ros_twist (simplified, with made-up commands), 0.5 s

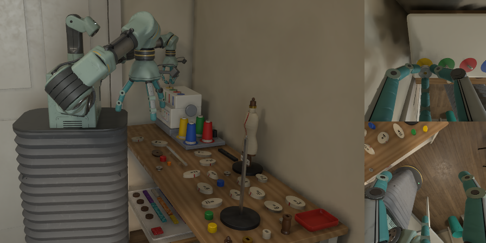R 278 -418 398, 0 0 -100, -71 -71 0, 142, tips 0 -82 147, 71 41 147, -71 41 147. L 462 649 275, 0 0 -100, 71 -70 0, 24, tips 0 19 146, 17 -10 146, -18 -11 146. Base. Camera 242 -1513 696, 13 95 -29, 99 -13 3

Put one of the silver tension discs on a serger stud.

right_twist: {linear: {x: 0.000, y: 0.000, z: 0.000}, angular: {x: 0.00, y: 0.00, z: 0.00}}
right_gripper: {position: 0.142}
right_thumb: {thumb_x: 0.000, thumb_y: 0.000, thumb_z: 0.000}
right_index: {index_x: 0.000, index_y: 0.000, index_z: 0.000}
right_middle: {middle_x: 0.000, middle_y: 0.000, middle_z: 0.000}
left_twist: {linear: {x: -0.004, y: 0.002, z: -0.021}, angular: {x: 0.00, y: 0.00, z: 0.00}}
left_gripper: {position: 0.009}
left_thumb: {thumb_x: 0.000, thumb_y: 0.000, thumb_z: 0.000}
left_index: {index_x: 0.000, index_y: 0.000, index_z: 0.000}
left_middle: {middle_x: 0.000, middle_y: 0.000, middle_z: 0.000}
cmd_vel: {linear: {x: 0.000, y: 0.000}, angular: {z: 0.000}}
